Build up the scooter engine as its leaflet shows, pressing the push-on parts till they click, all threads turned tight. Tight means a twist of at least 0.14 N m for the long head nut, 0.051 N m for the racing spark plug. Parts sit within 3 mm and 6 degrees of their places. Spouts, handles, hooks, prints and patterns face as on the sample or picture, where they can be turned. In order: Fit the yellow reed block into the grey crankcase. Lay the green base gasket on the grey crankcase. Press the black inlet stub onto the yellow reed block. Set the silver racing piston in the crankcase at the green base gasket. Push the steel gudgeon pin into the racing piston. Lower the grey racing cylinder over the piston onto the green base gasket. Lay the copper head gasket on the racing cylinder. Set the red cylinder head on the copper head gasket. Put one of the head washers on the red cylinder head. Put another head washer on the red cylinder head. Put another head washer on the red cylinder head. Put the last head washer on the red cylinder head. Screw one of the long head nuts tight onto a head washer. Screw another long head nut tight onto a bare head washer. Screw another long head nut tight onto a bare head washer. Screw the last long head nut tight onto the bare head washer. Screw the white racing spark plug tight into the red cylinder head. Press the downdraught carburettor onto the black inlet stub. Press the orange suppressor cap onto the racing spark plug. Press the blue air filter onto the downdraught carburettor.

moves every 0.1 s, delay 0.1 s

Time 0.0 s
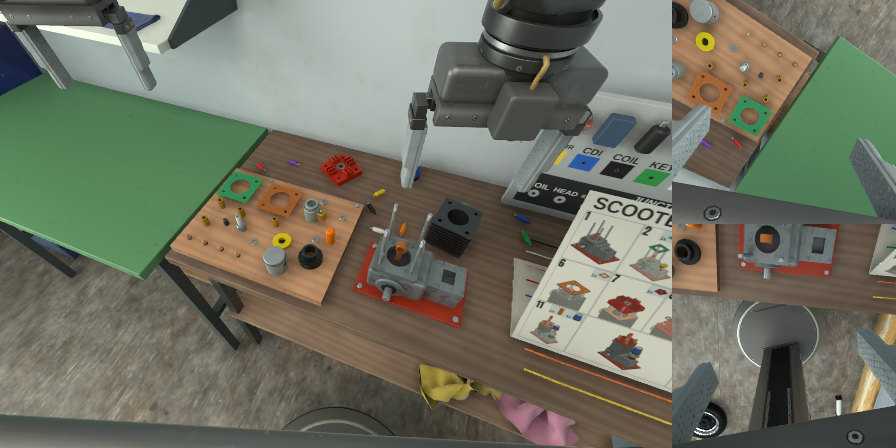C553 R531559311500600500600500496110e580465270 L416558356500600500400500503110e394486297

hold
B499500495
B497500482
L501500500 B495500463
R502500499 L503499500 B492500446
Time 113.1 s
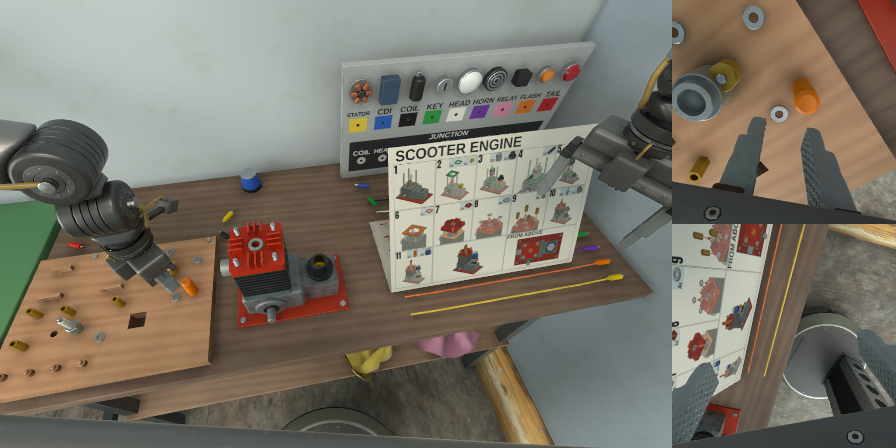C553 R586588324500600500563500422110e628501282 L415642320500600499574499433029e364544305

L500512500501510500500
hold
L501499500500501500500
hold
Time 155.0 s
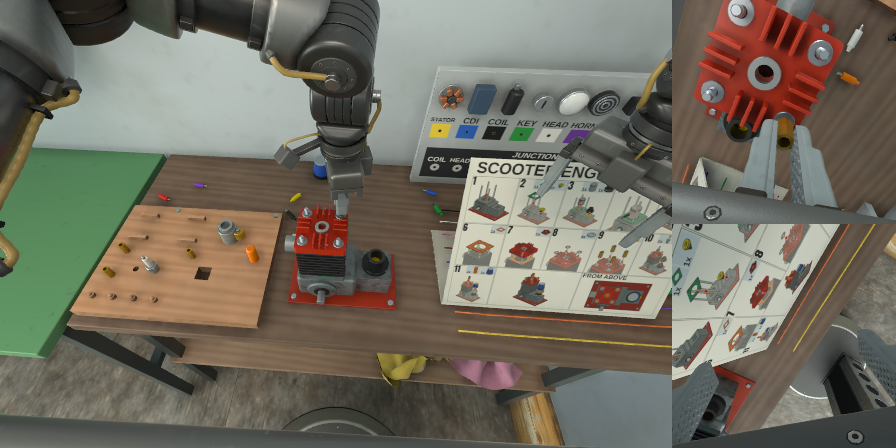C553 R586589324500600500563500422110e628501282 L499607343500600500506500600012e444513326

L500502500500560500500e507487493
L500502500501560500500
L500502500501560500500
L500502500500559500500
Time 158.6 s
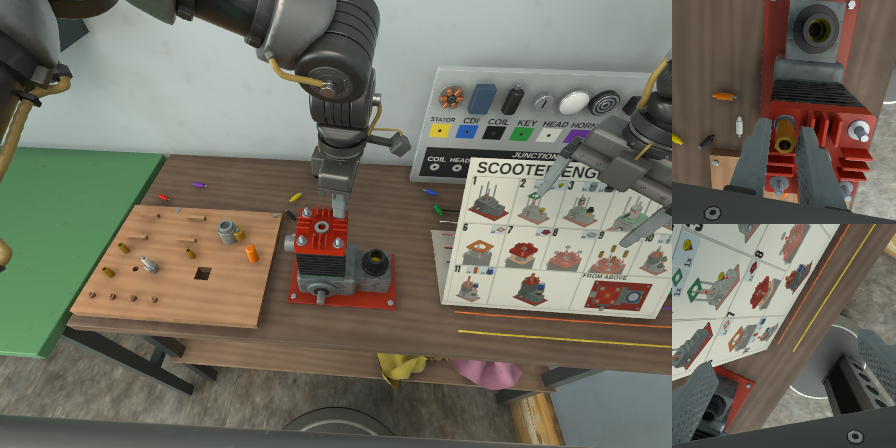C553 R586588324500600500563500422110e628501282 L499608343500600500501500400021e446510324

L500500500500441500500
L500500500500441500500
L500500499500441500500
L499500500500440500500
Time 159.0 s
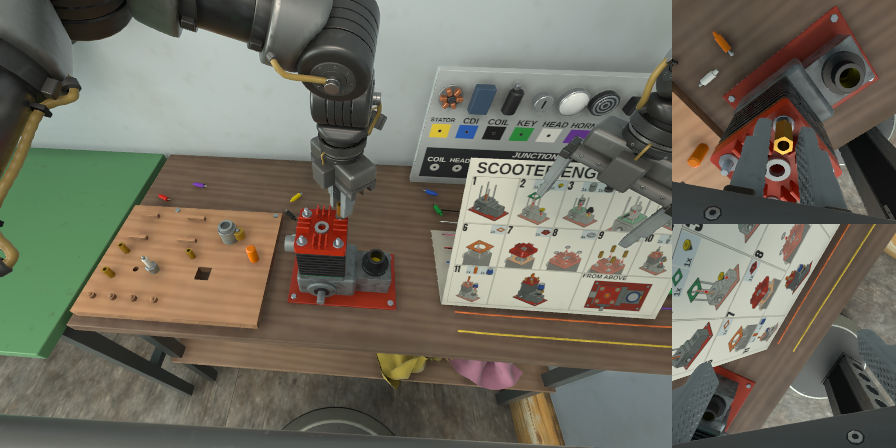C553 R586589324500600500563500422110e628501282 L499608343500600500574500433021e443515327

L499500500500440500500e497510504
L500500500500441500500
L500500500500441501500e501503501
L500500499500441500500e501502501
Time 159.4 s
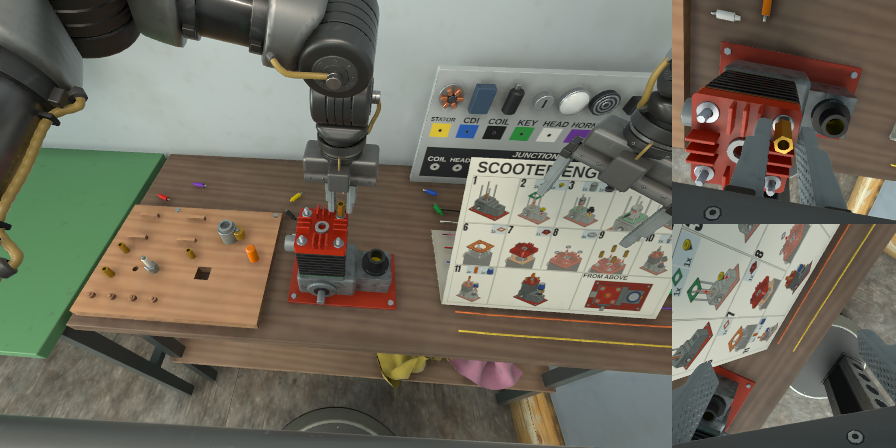C553 R586588324500600500563500422110e628501282 L499608343500600500599500510021e442518328

L500500499500441500500e500502501
L500500500500441500500e500500500
L499500500500440500500
L500500500500440500500e501498499
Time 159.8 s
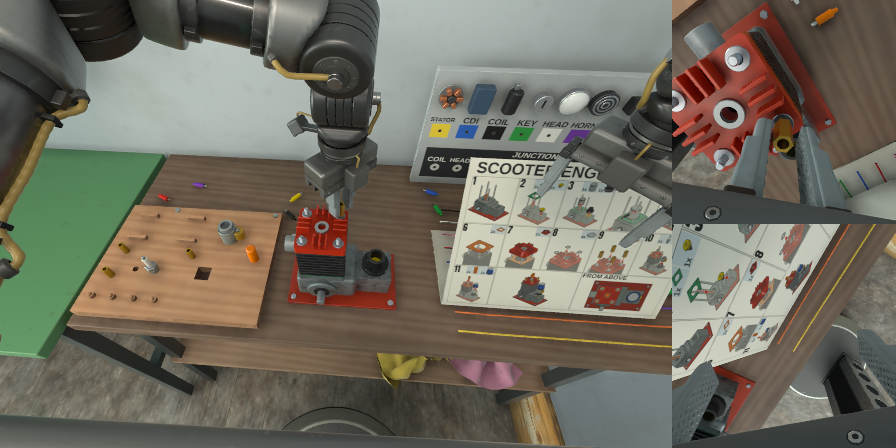C553 R586589324500600500563500422110e628501282 L499608343500600500559500581021e442519329

L500500499500441500500
L500499500500441500500e501497499
L500500500500440500500e500499500
L500500500500442500500e500500500
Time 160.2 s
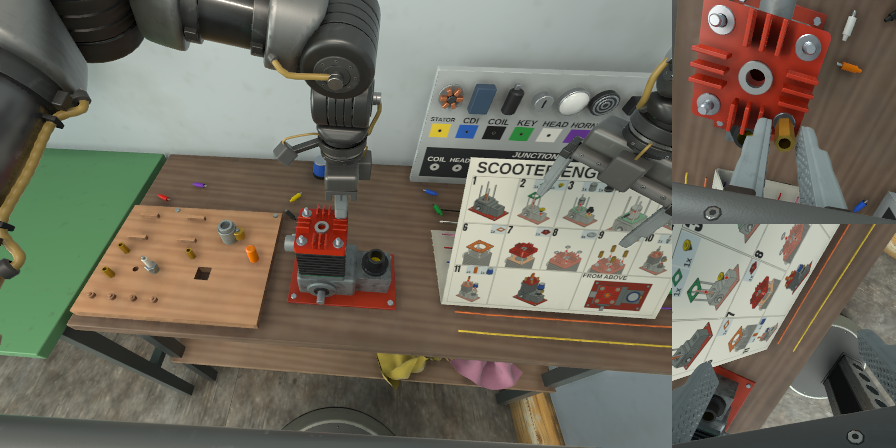C553 R586589324500600500563500422110e628501282 L499608343500600501480499598021e442518328

L500500499500449500500e500499499
L500500500500460500500
L500499500500477500500e500497499
hold
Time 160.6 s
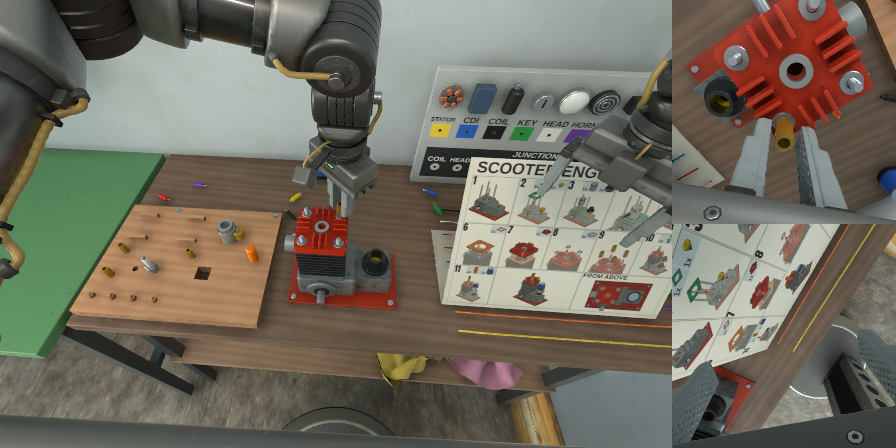C553 R586588324500600500563500422110e628501282 L499608343500600500431500572021e443518328

hold
L499501500500500500479
hold
L500500500
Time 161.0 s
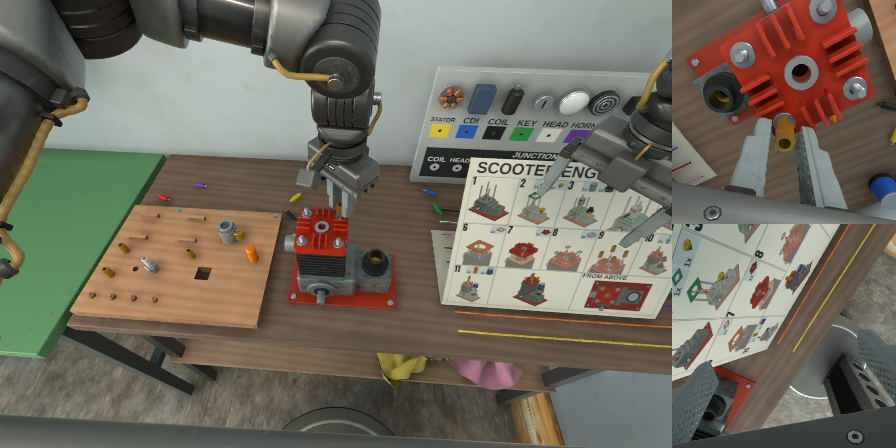C553 R586589324500600500563500422110e628501282 L499608343500600500430500571012e443518328

hold
hold
hold
L500500500500523500500
L500500500500547500500
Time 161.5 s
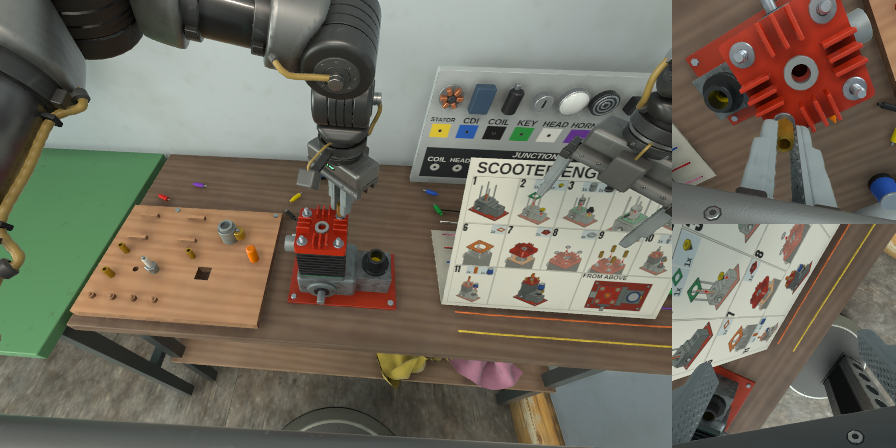C553 R586589324500600500563500422110e628501282 L499608343500600500437500578012e443517328

L500500500500559500500e504488495
L500500500500559500500
L500500500500560500500
L500500500500560500500e506487493
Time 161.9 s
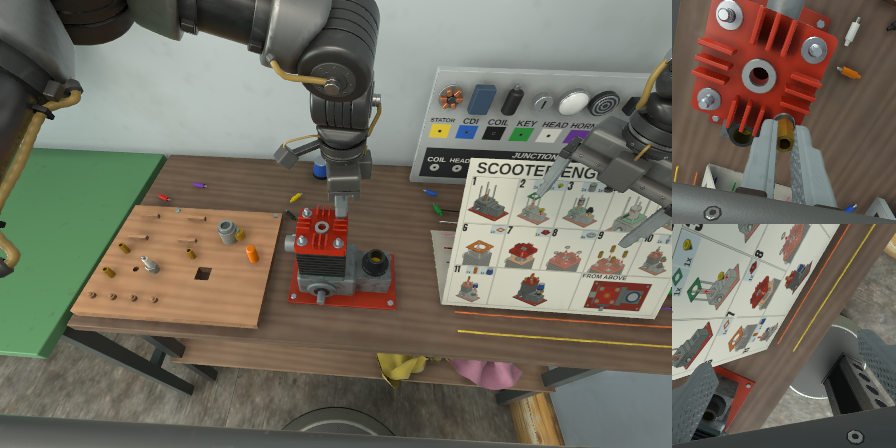C553 R586589324500600500563500422110e628501282 L499608343500600500515500599012e444513326

L500500500500559500500
L500500500500560500500
L500500500500559500500
L500500500500559500500e509487491
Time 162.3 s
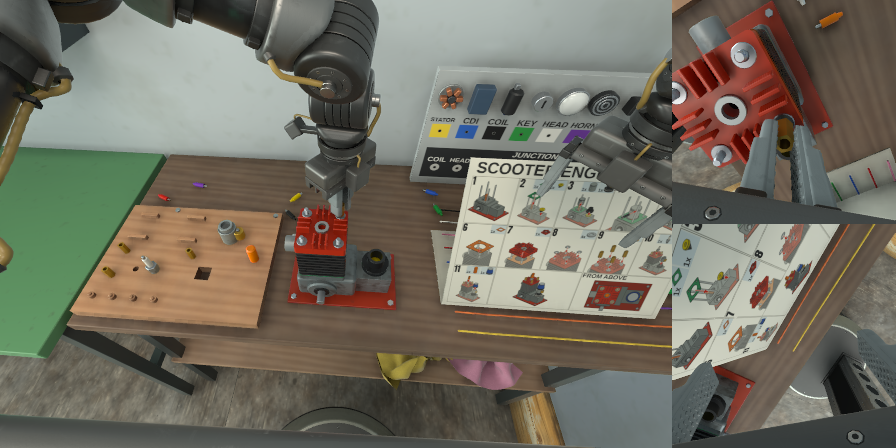C553 R586589324500600500563500422110e628501282 L499608343500600500583500555012e446508324

L500500501500559500500
L500500501500559500500
L500500501501560500500
L500500501501560500500e505495496
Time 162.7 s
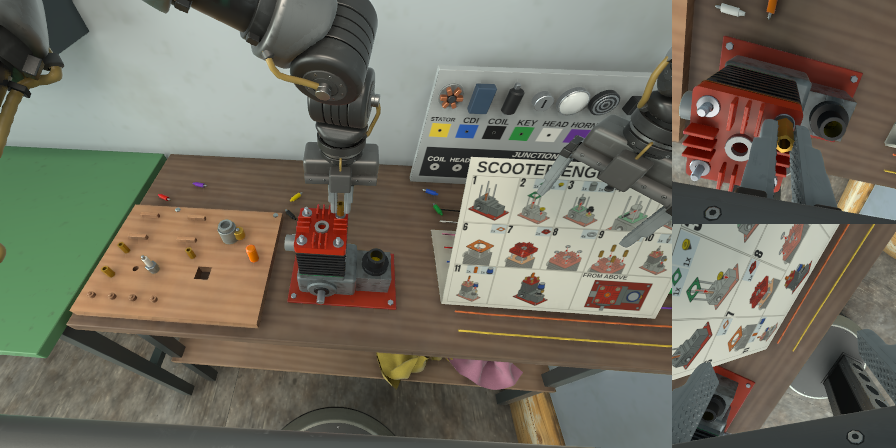C553 R586588324500600500563500422110e628501282 L499608343500600500597500476012e449503321

L501500501500559500500
L501500501500560500500e501500500
L501500501501559500500e499502502
L501500500501560500500
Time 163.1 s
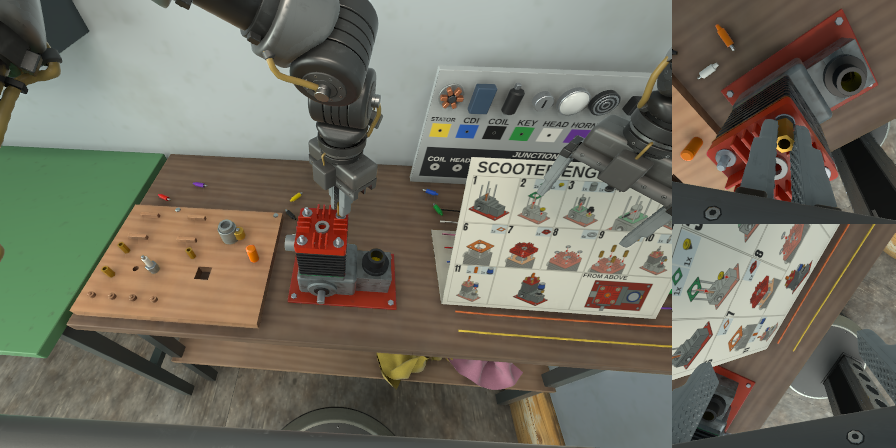C553 R586588324500600500563500422110e628501282 L499608343500600500547500412012e450503320

L501500500500559500500e500500500
L501500500500559500500
L501500500500560500500e498503502
L501500500500560500500
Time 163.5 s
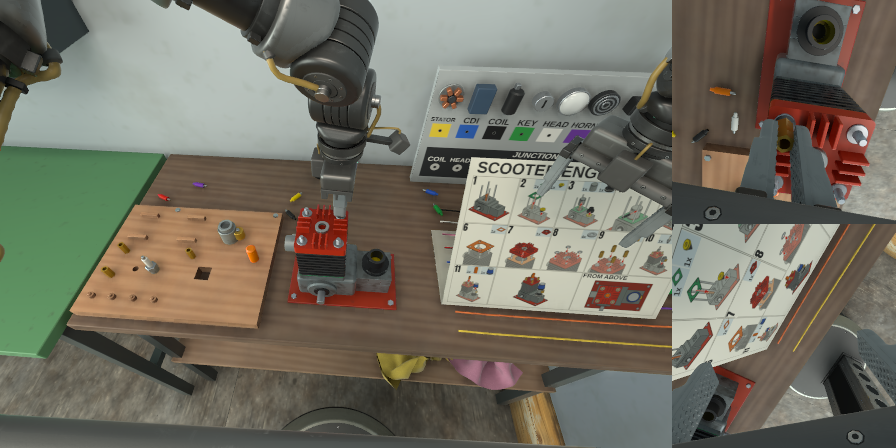C553 R586588324500600500563500422110e628501282 L499608343499600500466500406012e451503320

L501500500500559500500e498502502
L501500500500558500500
L501500500500549500500
L501500500500537500510
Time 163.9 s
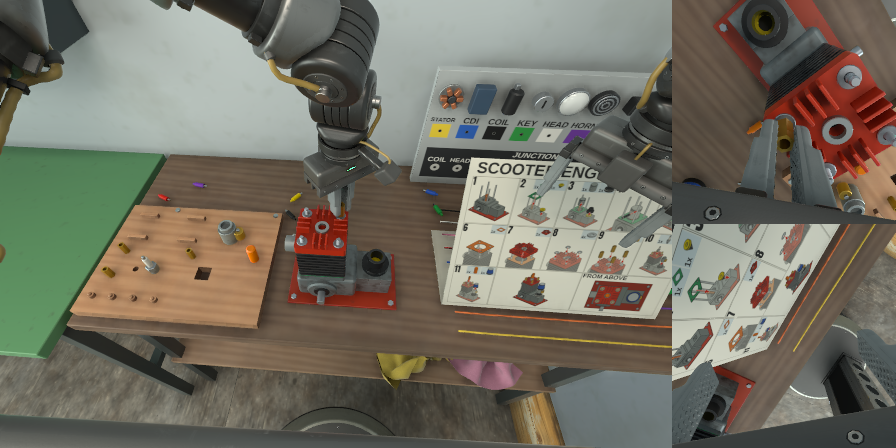C553 R586589324500600500563500422110e629501282 L499608343500600500410500457012e451502319

L501500500500521500509
L501500500500509500500
hold
hold
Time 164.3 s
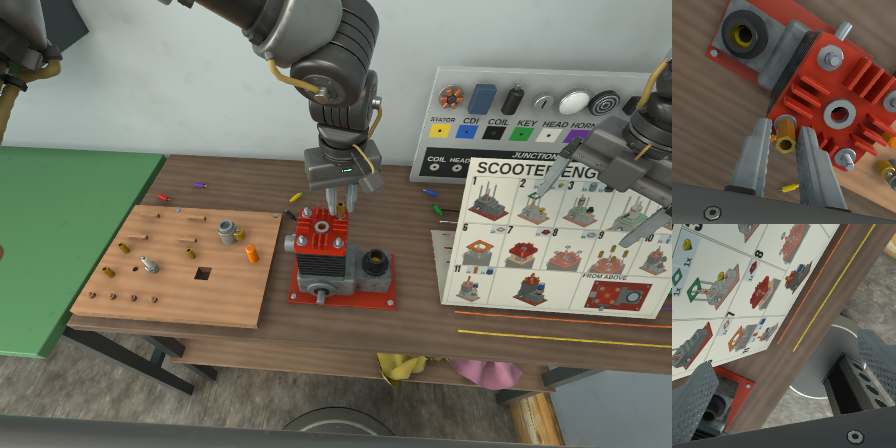C553 R586589324500600500563500422110e628501282 L499608343500600500403500475021e452501318

hold
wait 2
L500500499500476500500
L500500499500453500500
L499500500500442500500
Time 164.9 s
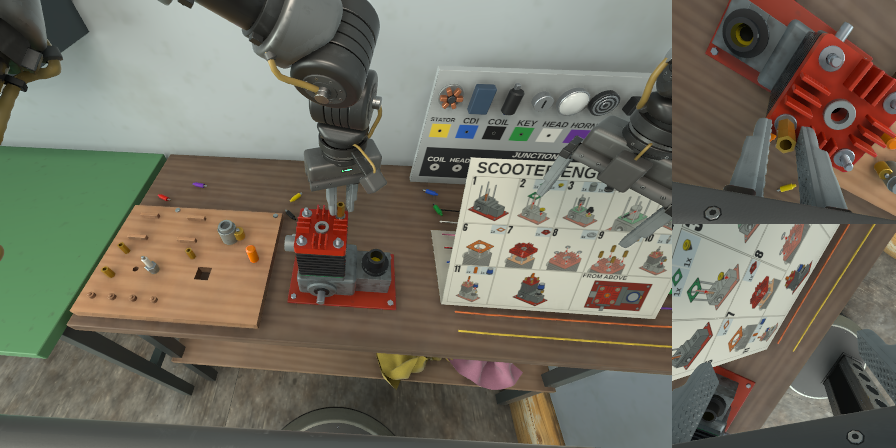C553 R586589324500600500563500422110e628501282 L499608343500600500410500456021e450503320

L499500501500441499500
L499500500500440499500
L500500500500441500500
L500500500500441501500e496510506
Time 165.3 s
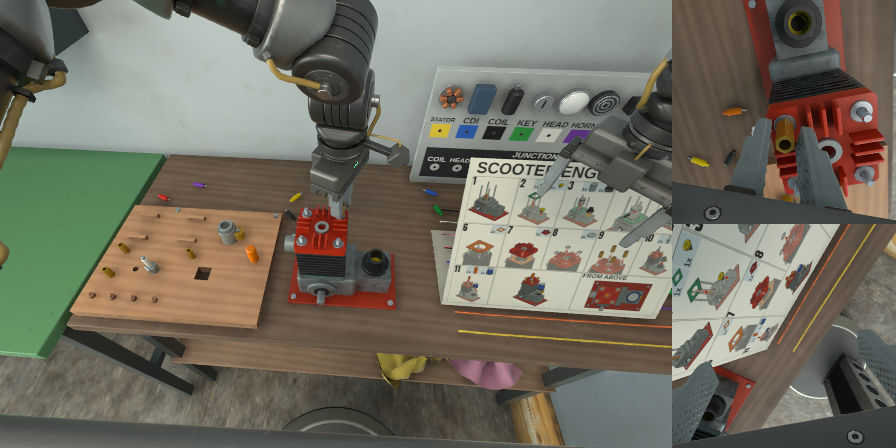C553 R586589324500600500563500422110e628501282 L499608343500600500472500404021e446508324

L500500500500441500500
L500500499500440500500
L500500500500440500500
L500500500500441500500
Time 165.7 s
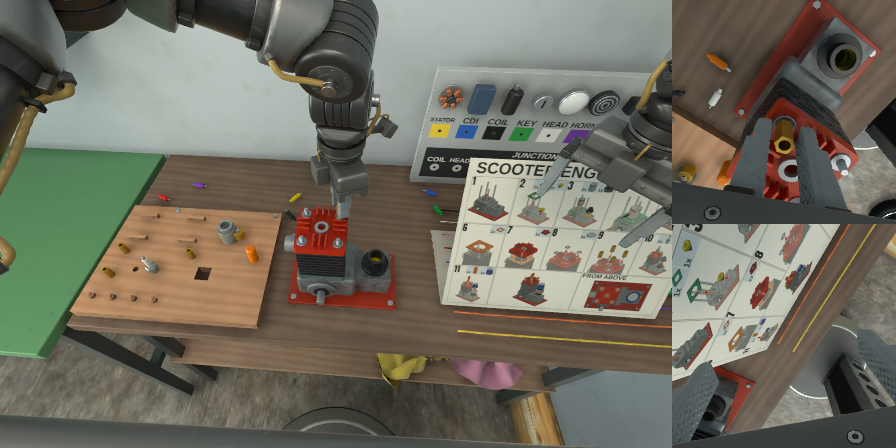C553 R586589324500600500563500422110e628501282 L499608343500600500552500415021e444513326

L500500500500440500500e497509504
L500500500500441500500
L500500499500441500500
L499500499500440500500e498510504
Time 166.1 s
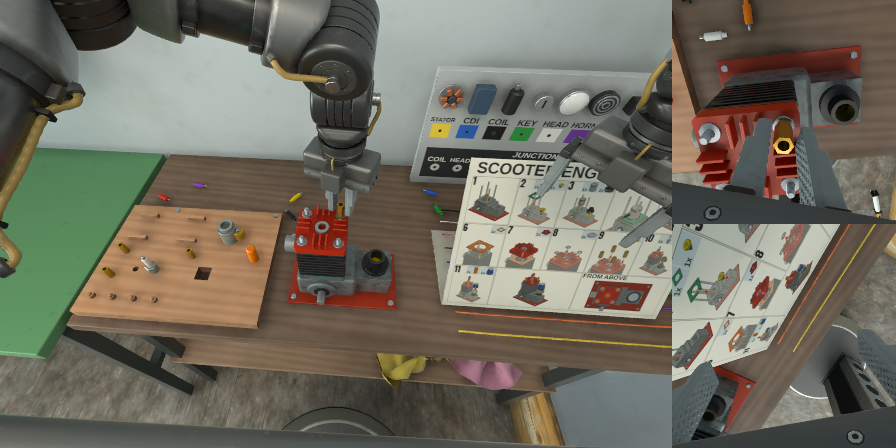C553 R586589324500600500563500422110e628501282 L499608343500600500598500481021e442518328

L499500500500440500500e500502501
L500500500500441500500
L500500500500441500500e502498499
L500500500500441500500
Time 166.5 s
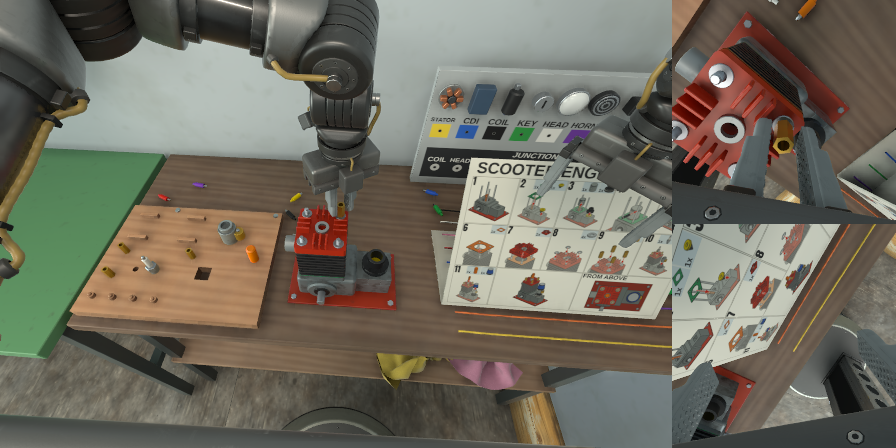C553 R586589324500600500563500422110e628501282 L499609343500600500579500561021e442519329

L500499500500441500500e501498499
L500500499500441500500e501500500
L500500500500441500500e500500500
L500500499500440500500e500499500
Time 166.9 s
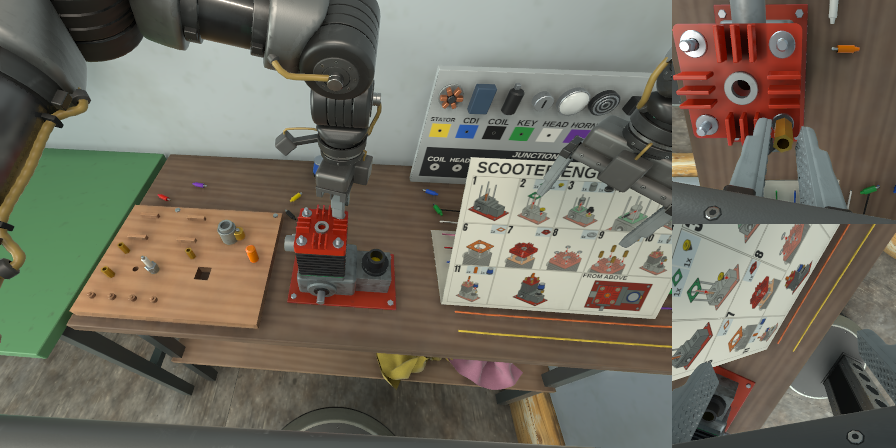C553 R586588324500600500563500422110e628501282 L499608343500600501509499600021e442519329

L500500500500442500500
L500499500500450500500e499500500
L500500500500460499500e500496498
L499500500500477500500
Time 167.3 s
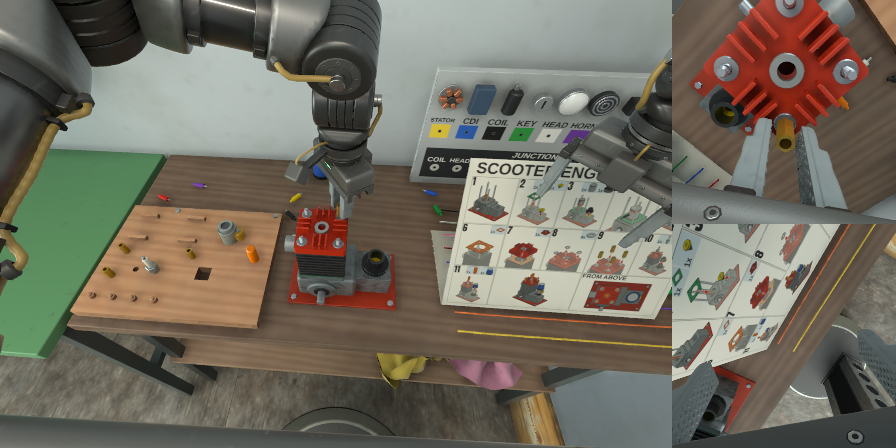C553 R586589324500600500563500422110e628501282 L499608343500600500438500579021e442518328

L500500499500491500500
hold
L500500500500500500479
hold
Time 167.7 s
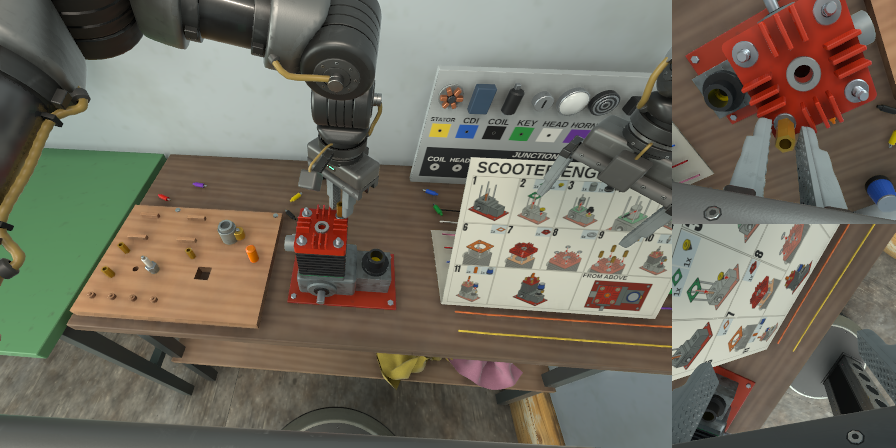C553 R586588324500600500563500422110e628501282 L499608343500600501428499569021e443518328

hold
hold
hold
hold
L500500500500523500500
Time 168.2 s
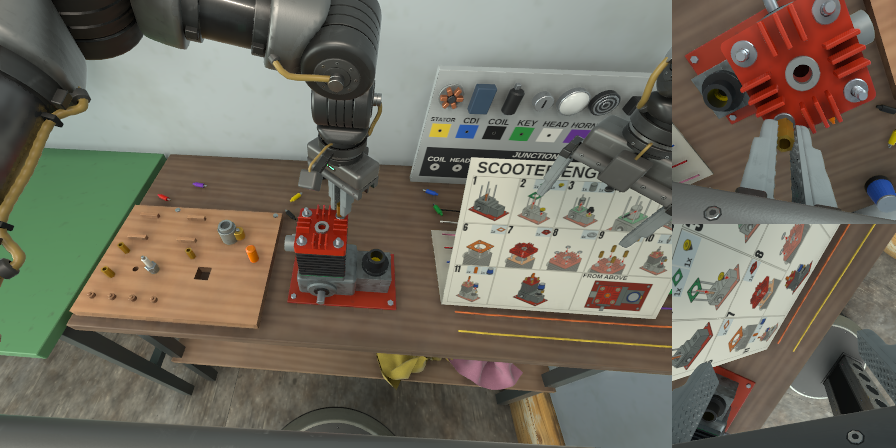C553 R586588324500600500563500422110e628501282 L499608343500600500428499569012e443518328

L500500500500547500500
L500500500500559500500e504487494
L500500500500559500500
L500500500500558500500
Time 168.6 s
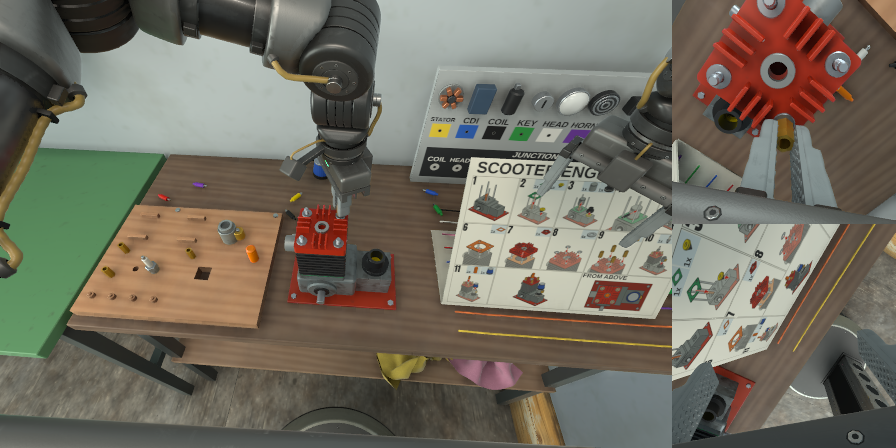C553 R586588324500600500563500422110e628501282 L499608343500600500482500598012e444514327

L500500500500559500500e506487494
L500500500500560500500
L500500500500560500500
L500500500500560500500e507488492
